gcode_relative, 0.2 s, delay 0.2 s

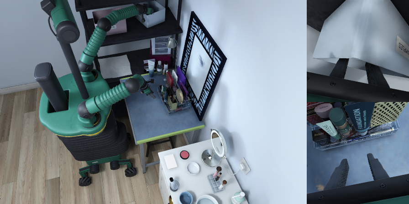R 525 84 84, 45 5 -89, 11 -99 0, 45. L 622 677 471, 46 73 -52, -85 53 0, 38. Base. Camera 302 -1029 1479, 12 59 -80, 98 -20 0

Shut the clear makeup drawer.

T2 G91 G1 X-6.7 Y-11.0 Z14.3 A5.0 B-3.3 C0.2 S38.0
